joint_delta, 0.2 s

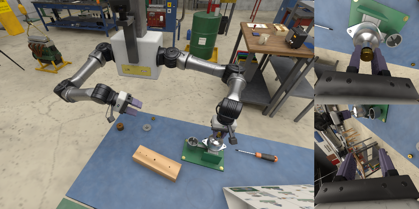R joints 75 16 -68 99 -79 53 65, 465 137 292, -14 86 -49, 8 -49 -87, 52. L joints 69 79 -63 97 -93 96 19, 455 536 195, 0 0 -100, 5 -100 0, 26. Torso joints 350. Base. Camera 921 356 787, -70 -18 -69, -23 97 -2

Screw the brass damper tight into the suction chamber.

L495498506500498501221492 B500500500
